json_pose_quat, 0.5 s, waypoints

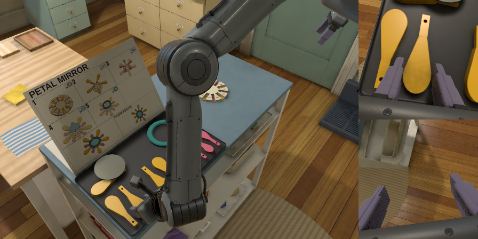R 404 -342 136, 22 29 -93, 74 -67 -3, 94. L 8 662 24, 57 25 -78, 40 -92 0, 44. Base. Camera -431 747 813, 64 -30 -71, -42 -91 0
{"right": {"position": [0.404, -0.342, 0.136], "rotation": [0.091, -0.898, -0.398, -0.163], "gripper": 0.094}, "left": {"position": [0.008, 0.662, 0.024], "rotation": [0.070, -0.923, -0.193, -0.325], "gripper": 0.044}, "base": [0.000, 0.000, 0.000]}

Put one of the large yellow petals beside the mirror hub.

{"left": {"position": [0.010, 0.659, 0.044], "rotation": [0.066, -0.926, -0.181, -0.326], "gripper": 0.031}}
